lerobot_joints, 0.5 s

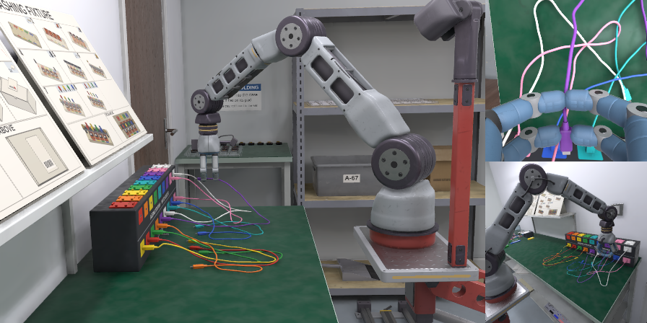R joints 36 37 87 0 56 -129, 792 -363 117, 0 0 -100, -7 100 0, 0, tips 18 -7 130, 18 6 131, -18 11 129, -18 -13 130. Torso joints 403. Base. Camera 656 1373 476, 2 -99 -17, -100 -1 -2
{"j1.pos": 35.6, "j2.pos": 37.4, "j3.pos": 86.7, "j4.pos": 0.0, "j5.pos": 55.9, "j6.pos": -129.3, "grip.pos": 0, "thumb_x.pos": 18.0, "thumb_y.pos": -6.6, "thumb_z.pos": 130.5, "index_x.pos": 18.4, "index_y.pos": 5.7, "index_z.pos": 130.6, "middle_x.pos": -18.4, "middle_y.pos": 11.1, "middle_z.pos": 129.4, "ring_x.pos": -18.4, "ring_y.pos": -12.6, "ring_z.pos": 129.5, "t1.pos": 403.3, "forward.pos": 0.0, "left.pos": 0.0, "turn_left.pos": 0.0}

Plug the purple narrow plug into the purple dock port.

{"j1.pos": 29.5, "j2.pos": 38.8, "j3.pos": 83.2, "j4.pos": 0.8, "j5.pos": 57.8, "j6.pos": -119.1, "grip.pos": 0, "thumb_x.pos": 18.1, "thumb_y.pos": 11.0, "thumb_z.pos": 116.2, "index_x.pos": 18.4, "index_y.pos": -21.7, "index_z.pos": 107.6, "middle_x.pos": -18.4, "middle_y.pos": -14.6, "middle_z.pos": 110.1, "ring_x.pos": -18.4, "ring_y.pos": 13.2, "ring_z.pos": 110.9, "t1.pos": 403.3, "forward.pos": 0.0, "left.pos": 0.0, "turn_left.pos": 0.0}
